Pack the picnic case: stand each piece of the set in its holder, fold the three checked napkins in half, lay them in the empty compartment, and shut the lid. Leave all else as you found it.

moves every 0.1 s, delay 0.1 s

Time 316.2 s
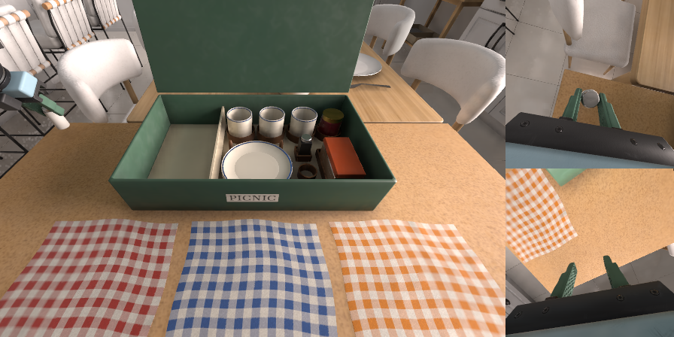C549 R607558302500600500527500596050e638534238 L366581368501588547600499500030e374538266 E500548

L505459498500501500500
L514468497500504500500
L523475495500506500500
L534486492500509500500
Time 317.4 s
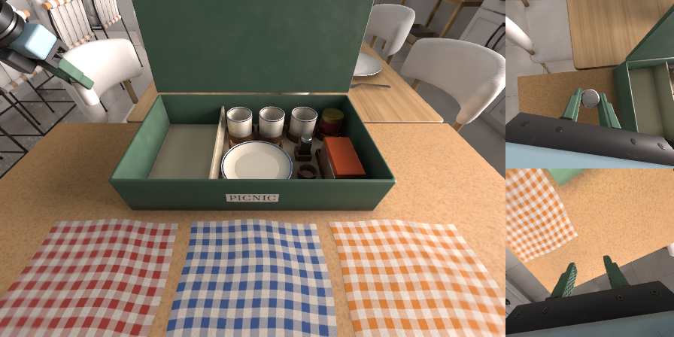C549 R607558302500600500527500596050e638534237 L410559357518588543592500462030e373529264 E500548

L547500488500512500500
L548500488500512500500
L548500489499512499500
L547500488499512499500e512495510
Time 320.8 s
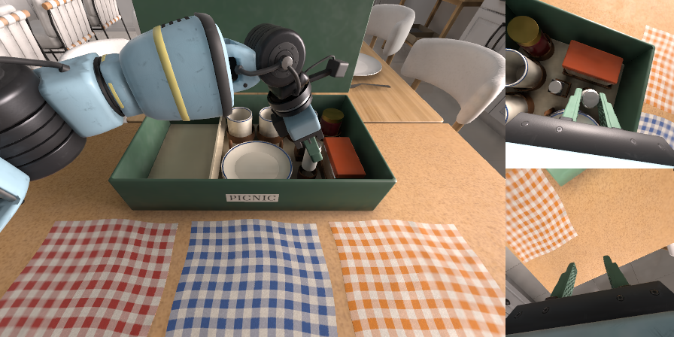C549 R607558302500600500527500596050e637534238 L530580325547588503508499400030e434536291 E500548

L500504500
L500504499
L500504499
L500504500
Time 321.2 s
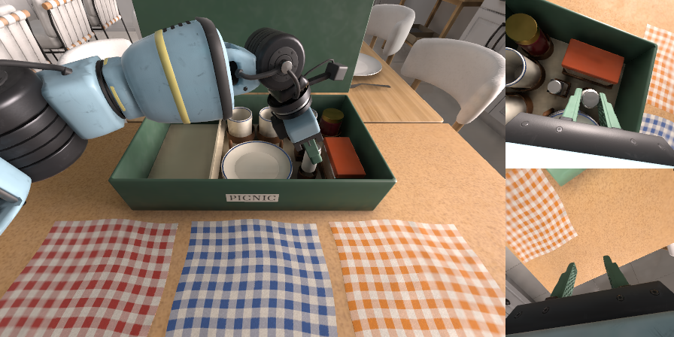C549 R607558302500600500527500596050e637534238 L531581325547588503508499400030e434537291 E500548

L500504500
L500504500
L500504500
L500504500
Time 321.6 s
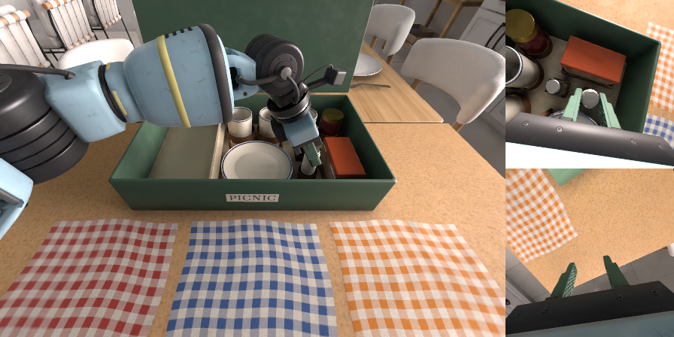C549 R607558302500600500527500596050e637534238 L531583325547588503508499400030e434538292 E500548

L500504500
L500503500
L500503500
L500503500
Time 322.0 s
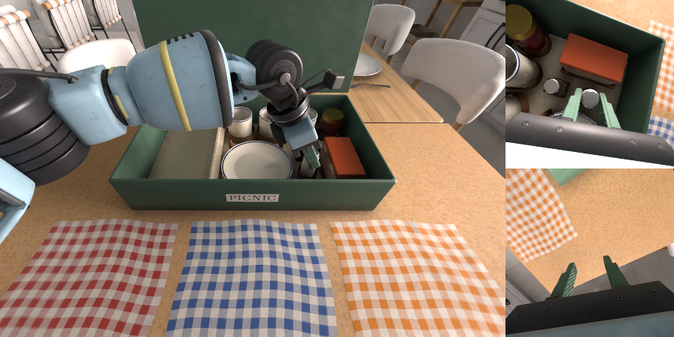C549 R607558302500600500527500596050e637534238 L531585325547588503508499400030e434539292 E500548

L500503500
L500503500
L500503500
L500503500
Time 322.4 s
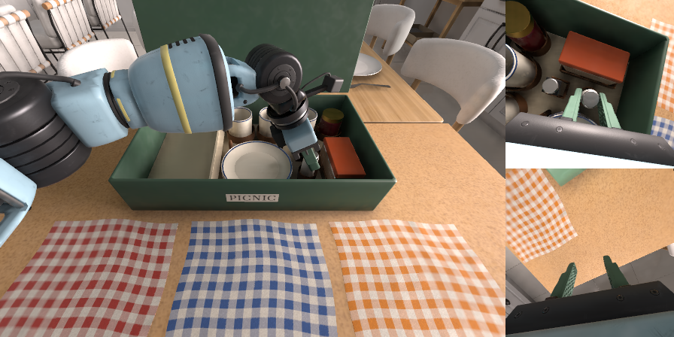C549 R607558302500600500527500596050e637534238 L531586325547588503508499400030e434540292 E500548

L500503500
L500504500
L500504500
L500503500
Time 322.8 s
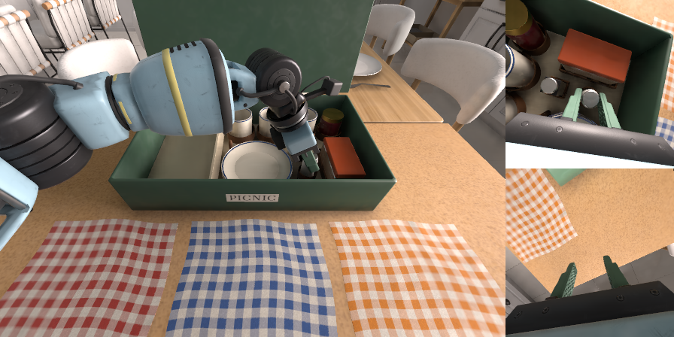C549 R607558302500600500527500596050e637534238 L531588325547588503508499400030e434541292 E500548

L500500500
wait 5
L500500500500500500510
hold
hold
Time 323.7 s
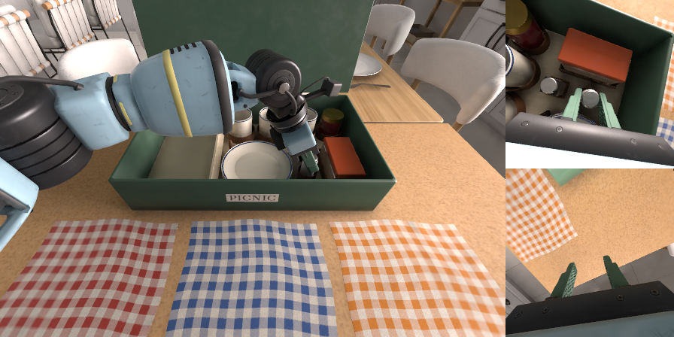C549 R607558302500600500527500596050e637534238 L531588325547588503508499400033e434541292 E500548

hold
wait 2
L499490500
L498478500
L497466500
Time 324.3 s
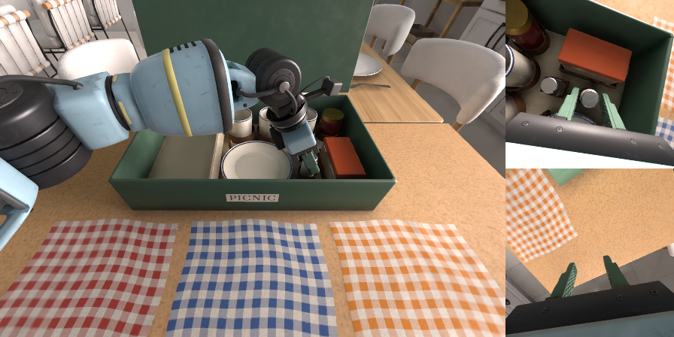C549 R607558302500600500527500596050e637534238 L530587325547588503508499400040e434540292 E500548

L496460499
L495460498
L494466497500501500500
L491477494502507501500
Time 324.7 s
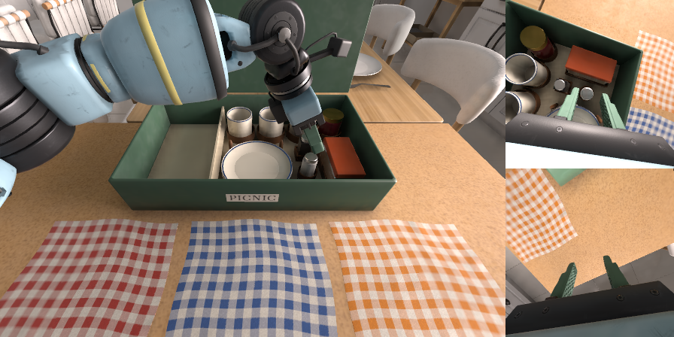C549 R607558302500600500527500596050e637534238 L529570325547588504509499400040e433532291 E500548

R499500500 L489488491503514502500
R492501502500497500500 L488495488503516503500
R483501505500494500500 L487500487504516503503
R475501508500491500500 L486501487504516503500
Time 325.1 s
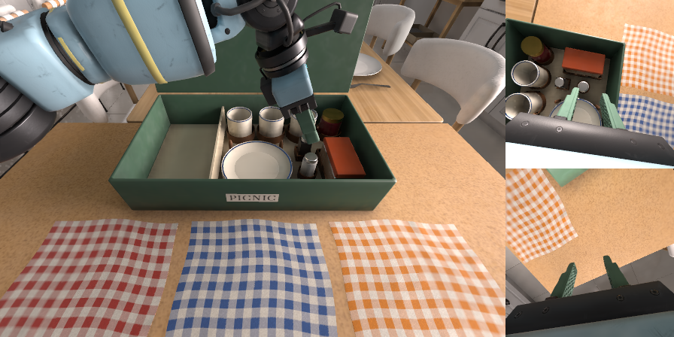C549 R605558302500600500525500597050e637534239 L524563321544590499492503400040e430529290 E500548

R469502510500489500500 L486501487503516503500
R467503510500488500500 L487501487503516503500
R466503510500487500500 L486502487504516503500
R466502510500488500500e487490519 L486502487504516502500
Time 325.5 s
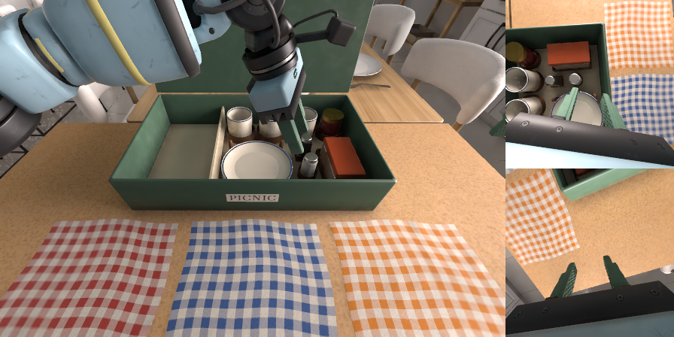C549 R593559306500600500509500600050e633533247 L518564315540592494467508406043e425529290 E500548

R466502510500488500500e487486517 L486501487503516502500
R467502510500488500500 L486501487503516503500
R467503510500488500500 L487502487504517503500
R467502510500488500500 L487500487504516503500e492496498
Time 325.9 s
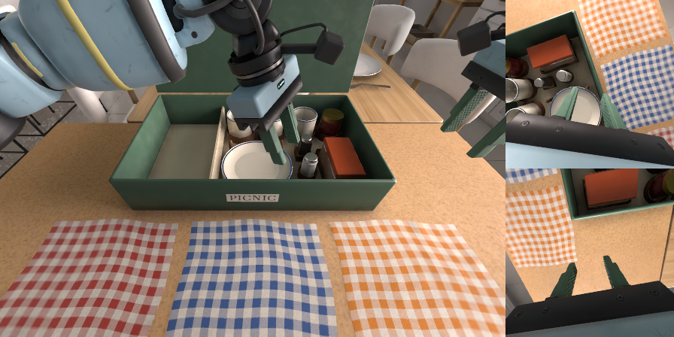C549 R578560310500600500490500600050e627529256 L512565309534594491445512417043e421530290 E500548

R467502510501487500500 L486501487503516503503e492497498
R466502510501487501500 L486501487503516503500e492498498
R466502510500488501500 L486501488503516503500
R467503509500488500500 L486501488504516503500
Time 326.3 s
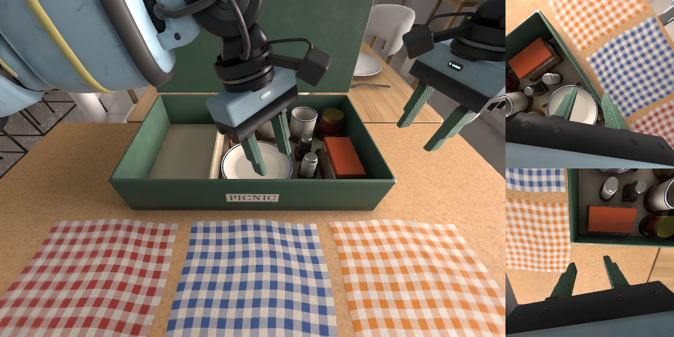C549 R563561315500600500471500596050e619528265 L506565304527595488426513435046e417529289 E500548

R466503509500488500500e477494518 L486501487504516503500
R466502508500488500500e477492516 L486501487503516503500
R467502507500488500500 L486501488503516503500
R466503506500488500500 L486501488504516502500
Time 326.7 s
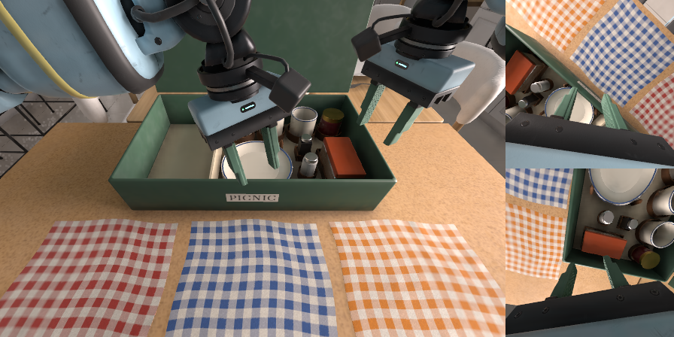C549 R548562318500600500454500589050e608526274 L499565298520597488411513456046e414529288 E500548

R466502505501488500500 L486501488504516502500
R465502504501487500500 L486501488503516503500
R466503503500487500500 L486501488503516503503
R467504503500487500500 L486501488504516503500e493496497
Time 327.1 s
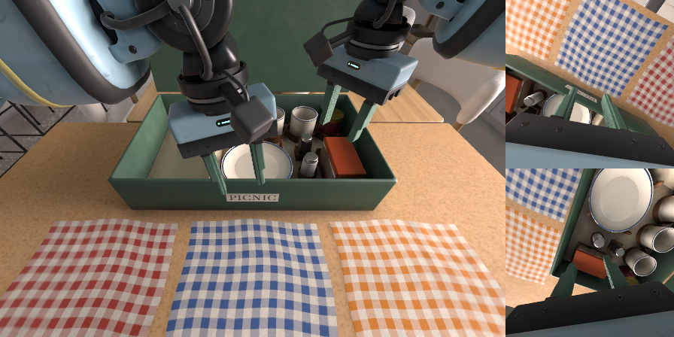C549 R533563321500600500438500578050e597525281 L493565293514598490403512480046e411529287 E500548

R466503502500487500500 L486501488504516503500e494496497
R465502501500487500500 L486500488503516503500e492498497
R465503500501487500500 L486501488503516503500e493498497
R465504500500487500500 L486501489504516503500
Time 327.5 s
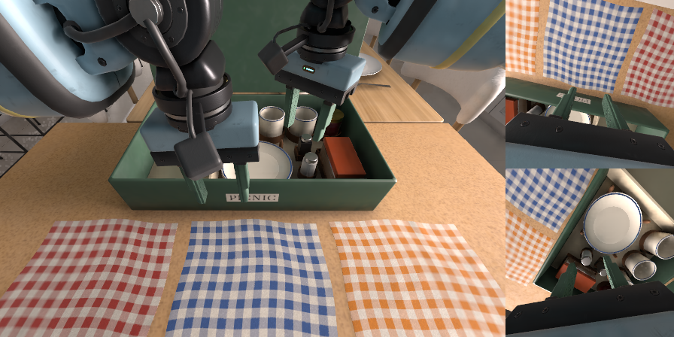C549 R518564322500600500423500564050e584525286 L487566287508599493400508505049e407528286 E500548

R466503500500487500500 L487501489504516503500
R468503500500488500500 L488501489503514503500
R472502500500489501500 L489500490502512502500
R479502500501492501500 L492500493502510501500
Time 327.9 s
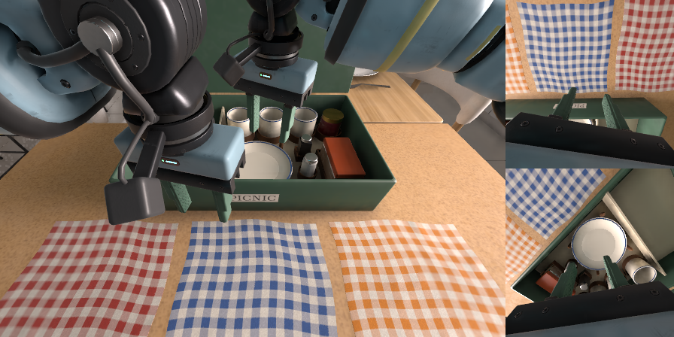C549 R503566322501600500412501548050e571526289 L481567283502600498404502529049e404528285 E500548

R487501500501495500500 L495501496501507501500
R494501500 L498500498
R498500500 L499500499
hold
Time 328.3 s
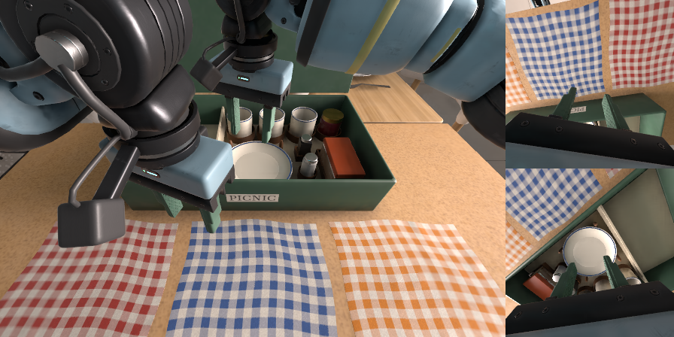C549 R496567322500600500408500540050e565526290 L478567280500600500408501539049e402529284 E500548

hold
B500500501
B497503509
B491508523
L499499499501500500500 B485513540
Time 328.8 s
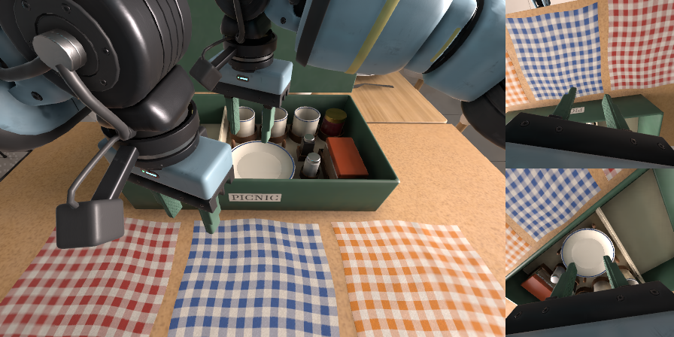C549 R496567322500600500408500540050e566526289 L478567280500600499408500539049e403528285 E500548

L498499498 B480517553
B476520562
B474521566
R500500499 B474521567
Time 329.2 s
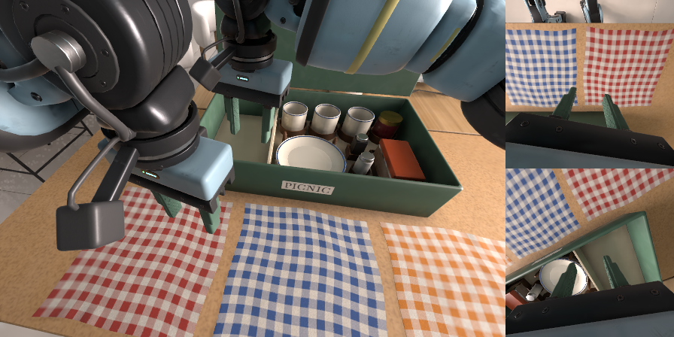C549 R496567322500600500408500540050e569526289 L478567280500600500408500539049e406528288 E500548

B477519562
B480516554
B485512541
B491508525
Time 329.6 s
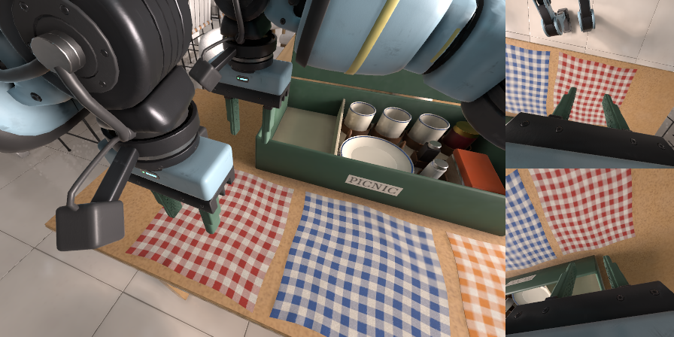C549 R496567322500600500408500540050e568526289 L478567280500600500408500539049e405528287 E500548

B497503509
hold
hold
hold
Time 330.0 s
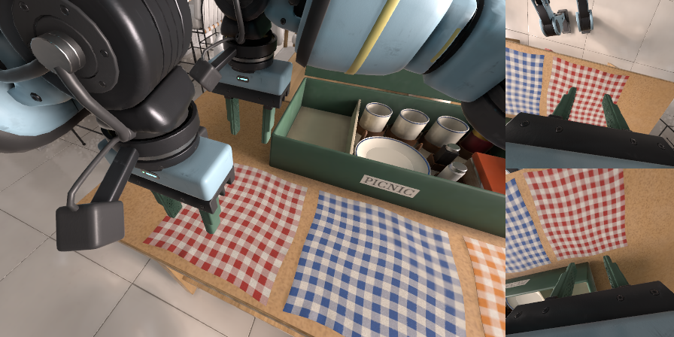C549 R496567322500600500408500540050e565526289 L478567280500600500408500539049e402528284 E500548

hold
R500507500 L500507500
R501516500 L500515500
R501524499 L500522501
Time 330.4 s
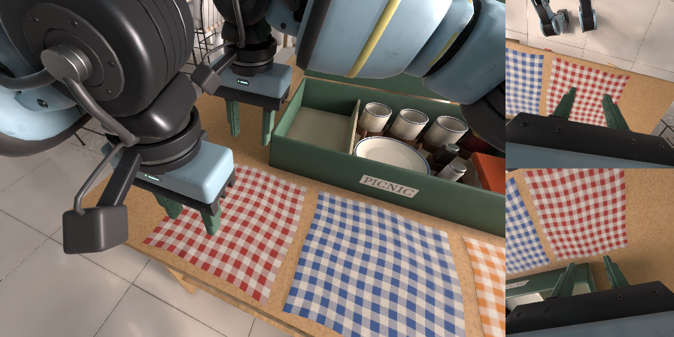C549 R496569322500600500408500540050e565527290 L478569280500600500408500539049e402529284 E500548

R501528498 L500527501500501500500
R501530498 L500529500
R501531499 L500529500
R501531499 L500529500
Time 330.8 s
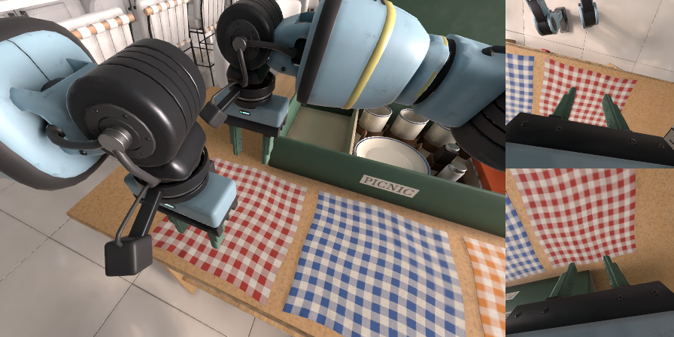C549 R496581321500600500408500540050e567533291 L478581280500600500408500540049e402536285 E500548

R501531499 L500529500e499515500
R501528499 L499527500e498512499
R500524500 L499523500
R500518500 L500517500
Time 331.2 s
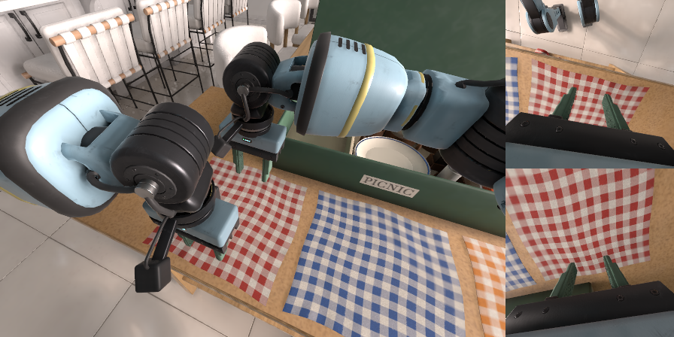C549 R497594320500600500408500540050e568540291 L478593281500600500408500540049e401543285 E500548

R500513500 L500512500
R500506500 L500506500
hold
R500500500
